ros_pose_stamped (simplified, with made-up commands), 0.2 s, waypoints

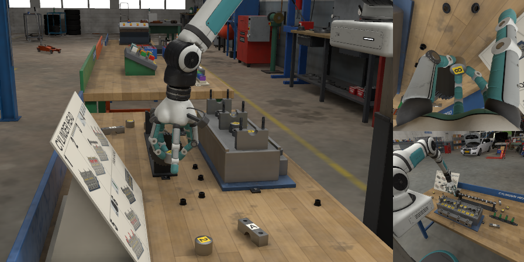R 693 160 98, 10 -10 -99, 93 -33 13, 29, tips 0 -23 145, 100 -33 140, 13 18 146, -13 18 145, -100 -32 140. Base. Camera 816 1286 466, -16 -95 -26, -99 16 1
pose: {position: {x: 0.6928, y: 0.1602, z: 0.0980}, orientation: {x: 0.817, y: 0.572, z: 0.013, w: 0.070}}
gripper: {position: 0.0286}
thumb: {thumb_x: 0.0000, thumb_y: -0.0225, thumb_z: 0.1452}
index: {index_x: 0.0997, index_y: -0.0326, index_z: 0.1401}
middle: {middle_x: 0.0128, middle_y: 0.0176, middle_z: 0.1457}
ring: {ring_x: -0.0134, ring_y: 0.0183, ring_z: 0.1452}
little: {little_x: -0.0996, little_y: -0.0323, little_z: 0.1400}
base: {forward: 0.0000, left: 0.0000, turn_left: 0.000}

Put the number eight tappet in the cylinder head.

pose: {position: {x: 0.6912, y: 0.1503, z: 0.1480}, orientation: {x: 0.818, y: 0.571, z: 0.011, w: 0.069}}
gripper: {position: 0.0142}
thumb: {thumb_x: 0.0000, thumb_y: -0.0040, thumb_z: 0.1343}
index: {index_x: 0.0986, index_y: -0.0323, index_z: 0.1408}
middle: {middle_x: 0.0027, middle_y: 0.0030, middle_z: 0.1367}
ring: {ring_x: -0.0034, ring_y: 0.0043, ring_z: 0.1365}
little: {little_x: -0.0962, little_y: -0.0313, little_z: 0.1419}
